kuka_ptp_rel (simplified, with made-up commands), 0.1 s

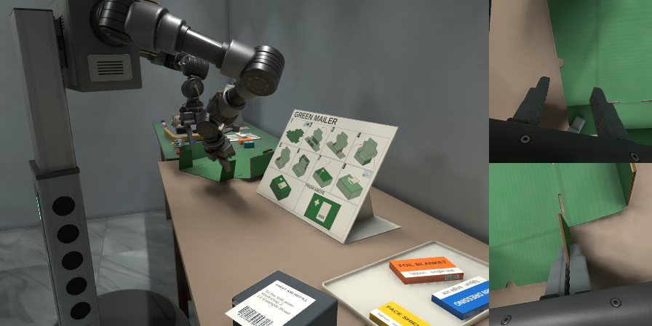R joints 67 39 -120 121 -20 -55 -51, 417 -164 833, 45 25 -86, 20 -96 -18, 2. L joints 77 4 -101 106 -71 -16 92, 386 -19 903, -2 -17 -99, 99 -12 0, 50. Torso joints 827. Base. Camera -248 -1273 1200, 54 80 -26, 83 -56 -2

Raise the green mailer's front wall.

R: PTP_REL {A1 1.24, A2 -2.68, A3 0.36, A4 0.96, A5 -9.16, A6 -0.68, A7 12.37}
R: GRIP(3.0)
L: PTP_REL {A1 -0.03, A2 0.07, A3 -0.01, A4 -0.09, A5 0.07, A6 0.03, A7 -0.17}
